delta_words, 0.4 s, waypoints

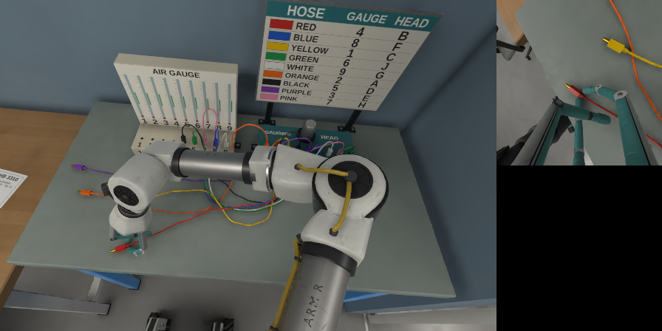R -279 677 173, -36 92 -15, 85 39 36, 42, tips 0 53 154, 13 7 200, -13 7 200. Base. Camera 692, 5 84 54, 100 -6 0

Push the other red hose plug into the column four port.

R down 2 tipaway 0 close 11t500500500i481493495m520492495 B500500500
